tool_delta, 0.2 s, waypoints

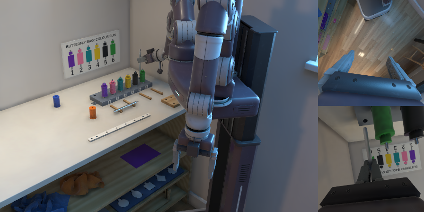R -81 757 1928, -73 41 55, -60 1 -80, 11. L 125 664 825, 0 100 1, 95 0 -31, 94. Base. Camera 1704, 2 48 88, 100 -4 0

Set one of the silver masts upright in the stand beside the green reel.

R508502502500500500490 L499500500501500500500 B500500501
